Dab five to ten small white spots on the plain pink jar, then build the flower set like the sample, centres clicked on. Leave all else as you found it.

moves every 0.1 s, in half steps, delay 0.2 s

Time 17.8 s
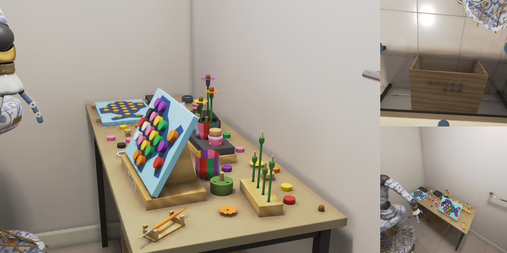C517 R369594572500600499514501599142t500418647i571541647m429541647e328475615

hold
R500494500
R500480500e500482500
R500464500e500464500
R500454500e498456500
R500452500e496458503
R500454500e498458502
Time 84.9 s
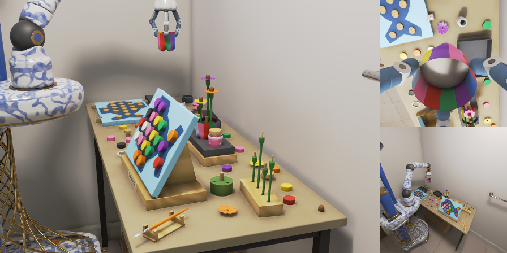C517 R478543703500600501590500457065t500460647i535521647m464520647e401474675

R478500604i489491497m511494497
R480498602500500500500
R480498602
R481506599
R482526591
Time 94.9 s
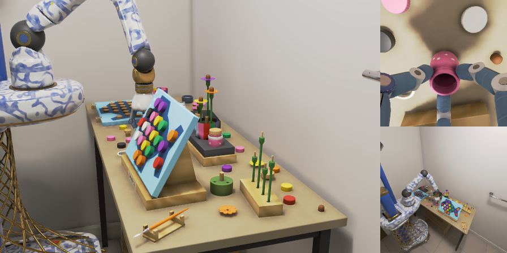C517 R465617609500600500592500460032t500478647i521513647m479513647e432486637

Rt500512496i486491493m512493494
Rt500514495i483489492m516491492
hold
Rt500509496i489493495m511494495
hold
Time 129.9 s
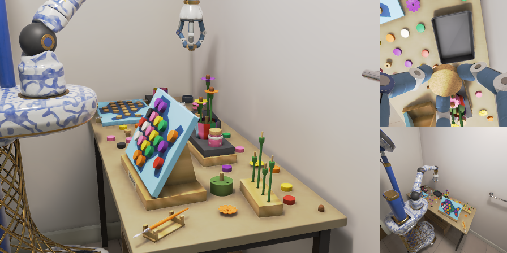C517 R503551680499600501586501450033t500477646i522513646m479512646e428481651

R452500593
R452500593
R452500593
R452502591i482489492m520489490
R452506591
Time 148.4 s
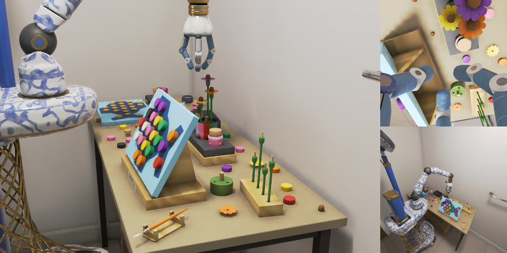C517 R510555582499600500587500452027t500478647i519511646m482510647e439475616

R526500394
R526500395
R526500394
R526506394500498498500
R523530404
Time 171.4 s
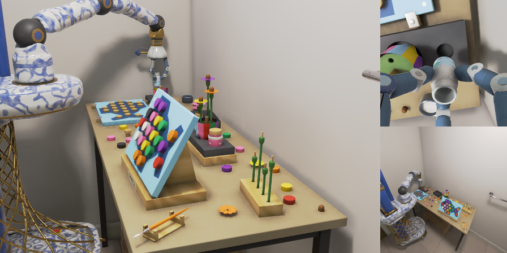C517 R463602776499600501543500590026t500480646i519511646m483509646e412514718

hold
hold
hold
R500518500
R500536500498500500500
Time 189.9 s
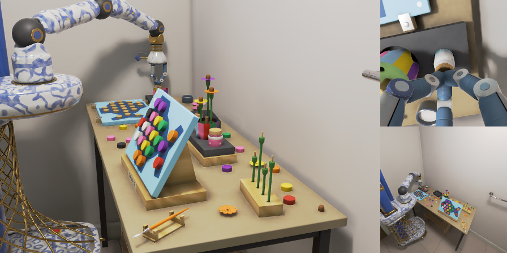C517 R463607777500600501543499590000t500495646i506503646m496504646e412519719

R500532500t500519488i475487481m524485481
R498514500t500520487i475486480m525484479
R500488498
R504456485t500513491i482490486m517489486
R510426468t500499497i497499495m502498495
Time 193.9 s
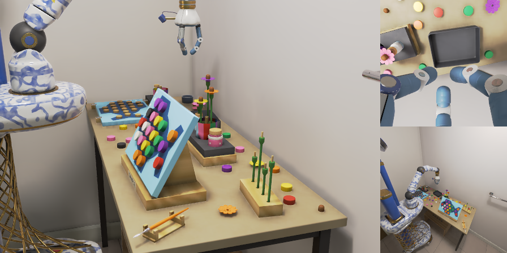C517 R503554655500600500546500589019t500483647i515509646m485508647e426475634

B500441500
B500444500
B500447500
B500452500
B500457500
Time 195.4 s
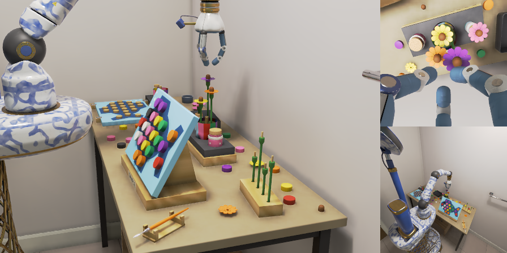C517 R518554604500600500546500589019t500483647i515509646m485508647e442475583

R516500453
R527500430
R533500415
R536500406
R535498402
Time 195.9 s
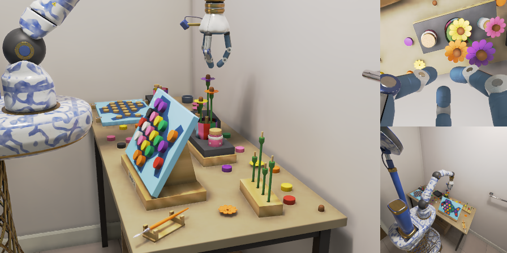C517 R523554593500600500546500589019t500483647i515509646m485508647e443476579

R535500402
R535500404
R534500407500500500500
R535500404
R535500404
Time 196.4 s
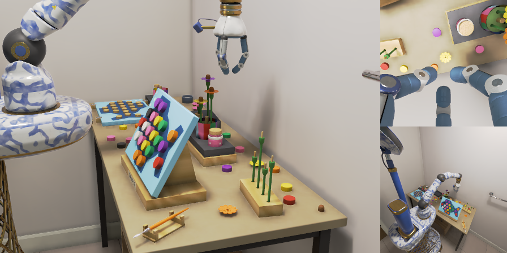C517 R532554566500600500546500589019t500483647i515509646m485508647e451480569

R535502404
R534508407
R534520411
R530544425
R524570440
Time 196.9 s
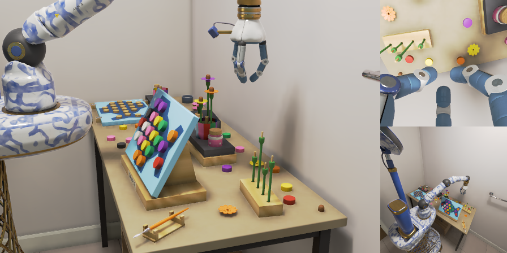C517 R541555540499600500546500589019t500483647i515509646m485508647e461493555

R514586458
R510596470
R508598483
R505594491
R501572496
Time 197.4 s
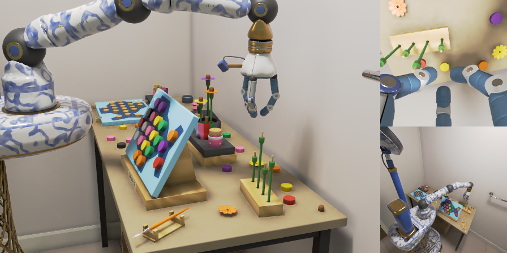C517 R546577527499600500546500589019t500483647i515509646m485508647e467509547

R500552498
R500526500
hold
R500500502
R500500500
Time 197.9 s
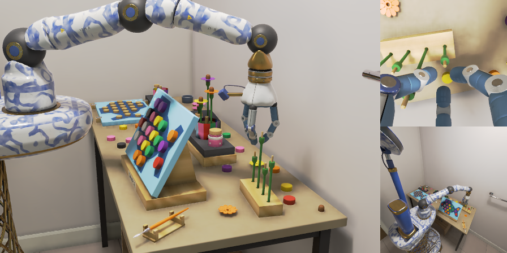C517 R547592526500600500546500589019t500483647i515509646m485508647e469514546

R500502500
R498518500
R496536501
R498544498
R500542498
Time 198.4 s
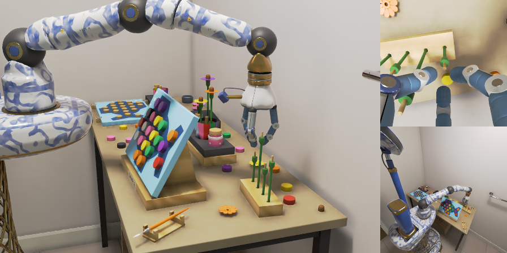C517 R546596526500600500546500589019t500483647i515509646m485508647e469516546

R500540500
R500534502
R500520500
hold
hold
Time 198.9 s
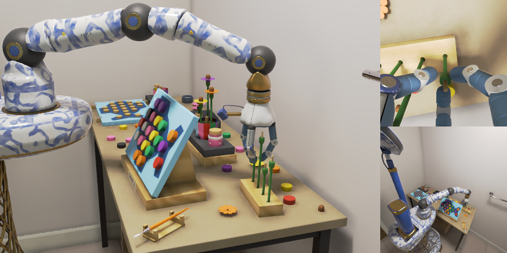C517 R546605526500600500546500589019t500483647i515509646m485508647e471520546

hold
hold
Rt500503500i498499500m503498500
Rt500506500i496498500m505497500
hold
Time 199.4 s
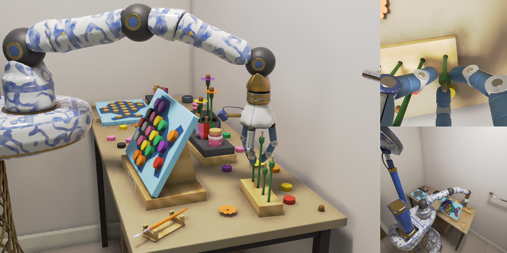C517 R546605526500600500546500589018t500483647i515509646m486508647e471520546

Rt500506500i496497500m506497500
Rt500500499i500500499m506497499
Rt500505497i494496496m506496496
Rt500512493i485491491m514492490
Rt500515492i482490489m515491488
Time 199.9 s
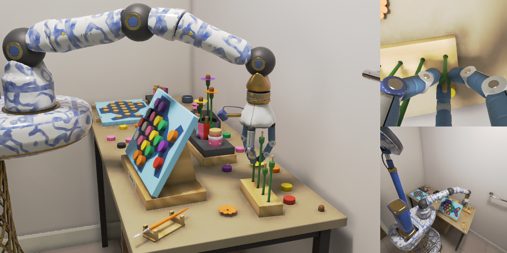C517 R546605526500600500546500589010t500487647i513508647m491505648e471520546

Rt500514493i483490490m515492490
hold
Ri484489490
hold
hold
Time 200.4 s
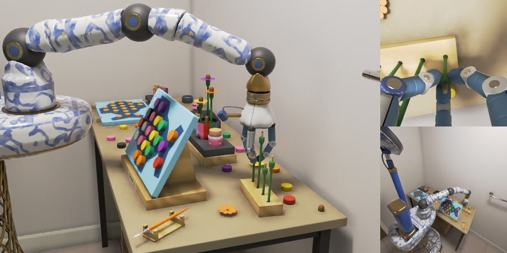C517 R546605526500600500546500589008t500489646i512508646m491505646e471520546

R500482500
R500464500
R498458500
R500464500
R500480500
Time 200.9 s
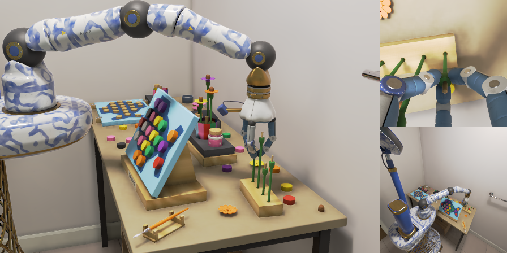C517 R546601526500600500546500589008t500489646i512508646m491505646e470518546

hold
hold
hold
R488488518
R475476538e484438532
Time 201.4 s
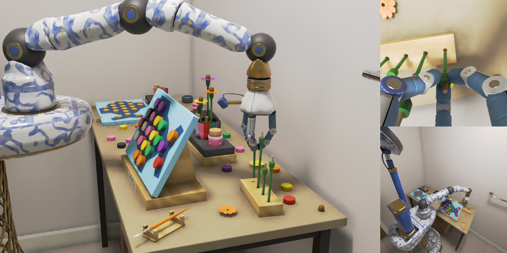C517 R546597526500600500546500589008t500489646i512508646m491505646e469516546

R461464556500498500500t500514493i483487489m516492490
R454456565t501513494i484488490m515493491
R451452571500498502500t501515492i482487488m517492489
R450452574t501516491i480486486m519490488
R450452574500498502500t501518490i477485484m521489486
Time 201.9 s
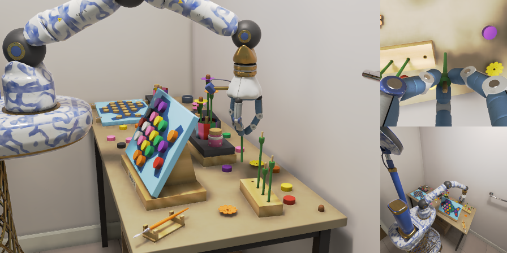C517 R537589539500600500545500589008t500489646i512508646m492505646e464499554

R450452574498496502500t501518490
R448452574t501518490
R450452574501498504500t501518490i478484484
R452452573501498504500
R450452574
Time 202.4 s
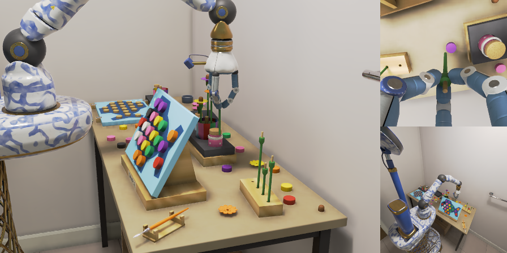C517 R522574561500600499543501590007t500489646i512508646m492505646e449478566

R450452576500498502500
R450452576t501516491i480486486m518491488
R450454574501498504500t501518490i478485485m520490486
R450452574501496504500t501518490i477484484
R451454571t501518490
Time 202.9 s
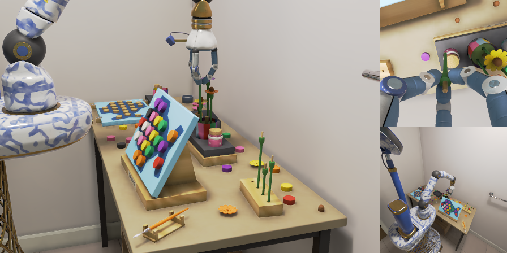C517 R510563580499600499542501591007t500489646i512508646m492505646e437469572

R453456569500498502500t501518490i478484484
R463464556
R475476538
R486488518t501515491i481486487m517492489
R497496505t501513493i484488490m514494492
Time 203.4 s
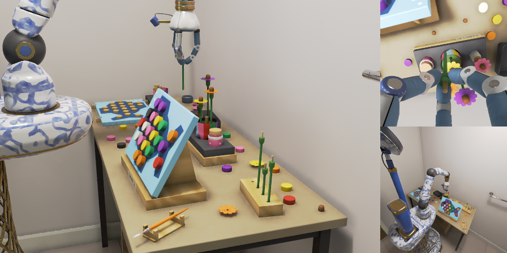C517 R498551598498600499540502592007t500489646i512507646m492505646e425463576

Rt501513493i483487489
Rt501513493
R500500500t501513494
Rt501513494 B500504500
Rt501513493m513493492 B500511500
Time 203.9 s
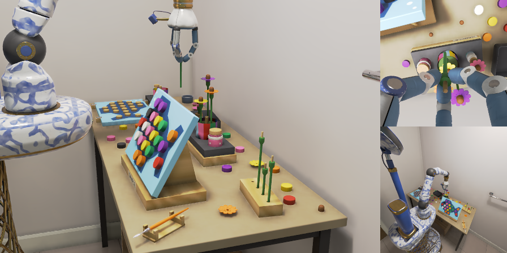C517 R497551599497600499540502592008t500489646i512508646m492505646e425463576

B500519500
Rt501513493 B501526500
Rt501513493m513494492 B501533500
Rt501513493 B501539499
Rt501513493 B501542499
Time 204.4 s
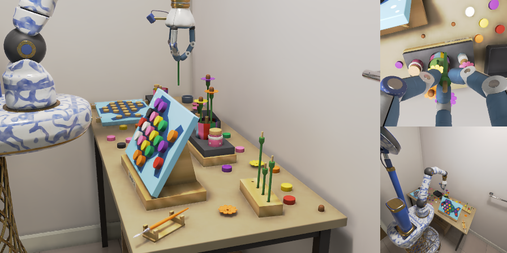C517 R494551610497600500540501592008t500489647i512507646m492505646e422463587

Rt501513493 B501546500
Rt501513493i482487488 B501549500
Rt501513493 B501552500
Rt501513493 B501552500
Rt501513493 B501550500
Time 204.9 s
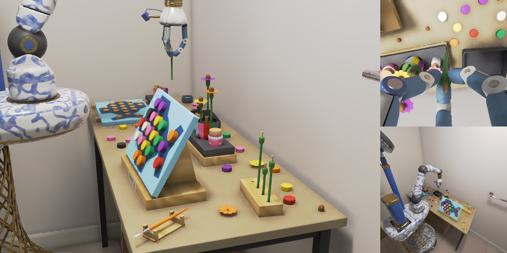C517 R487551635497600499540502592008t500489647i512507646m492505646e415463612

Rt501513493 B501548499
Rt502513493m513494493 B501544499
Rt502513493 B501541500
Rt502513493 B501536500
Rt502513493 B500530500
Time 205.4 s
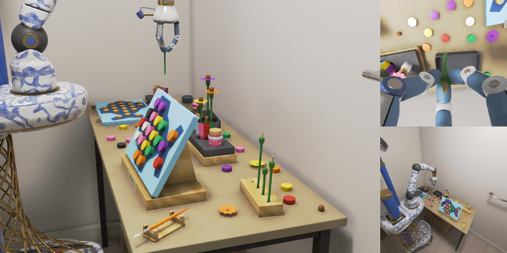C517 R480551659497600499540502592008t500489647i512508646m491505646e408463636

Rt502513493 B500523500
Rt502513493 B500515500
Rt502513493 B500507500
Rt502513493
Rt502513493
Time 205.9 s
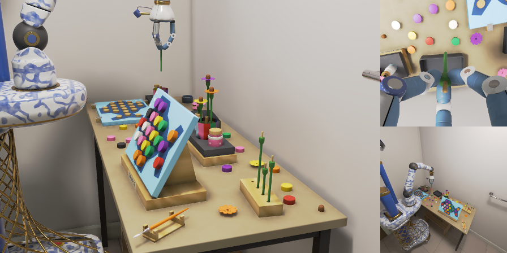C517 R477551669497600499540502592008t500489647i512508646m491505646e405463646

Rt502513493m512494493
Rt502513493
Rt502513493
Rt502513493
Rt502513493
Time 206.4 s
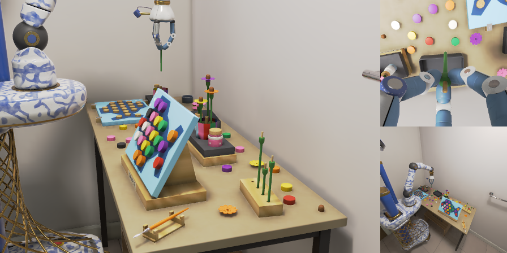C517 R477551669497600499540502592008t500489647i512508646m491505646e405463646

Rt502513493
Rt502513493
Rt502513493i481486487
R497500519t502513493
R494500545t502513493
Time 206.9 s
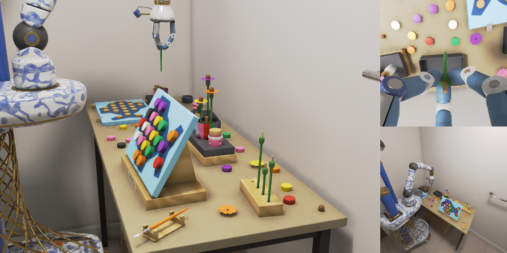C517 R477551669497600499540502592008t500489647i512508646m491505646e405463646

R490500574t502513493
R487498595t502513493
R484500605t502513493
R485500609500500500500t502513493
R485500609t502515492i480485486m514494492
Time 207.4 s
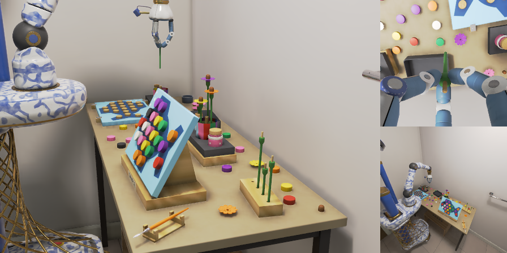C517 R474551690497600499540502592008t500489647i512508646m491505646e407466654

R485500609t502514493i481486487m513494493
R484500607t502515491i479485485m515493490
R484500607t502517490i477484483m518491489
R484500607t502518489i476483482m519491487
R484500607t502518489i477483483m519491488
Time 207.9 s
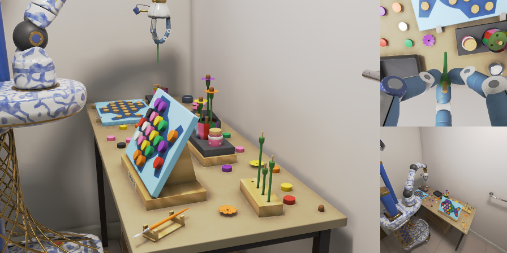C517 R470551717497600499540502591008t500489646i512508646m491505646e410472665

R486508607500498500500t502518490i478484484
R486522603t502518490
R488550588t502518490m518491488
R493576566t502518489
R496596545t502518489
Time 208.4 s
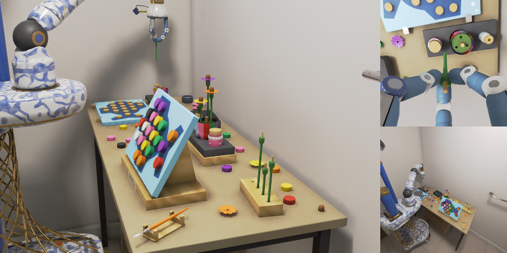C517 R466556748497600498540503592007t500489646i512508646m492505646e416494687

R498604527t502518489
R498590512t502518490
R501568504t502518490
R500538500t502518490
R500514500t502514492i481486487m514494492
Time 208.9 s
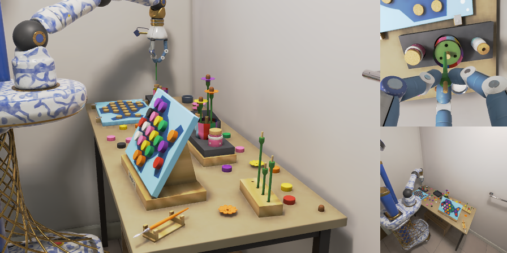C517 R465579755497600498540503592007t500489646i512508646m492505646e417505692

R500500500t502512493i484487489m511495494
Rt502513494
Rt502513494i481485487
Rt502513493
R500504500t502513493
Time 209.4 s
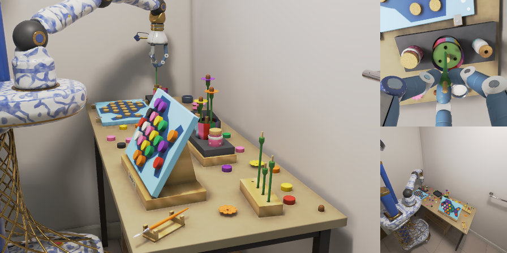C517 R465582755497600499540502592008t500489647i512508646m491505646e418506693

R498520500500500498500t502513493
R496532501499500496500t502513493
R496530501t502513493
R498522500t502513493
R500518500t502513493
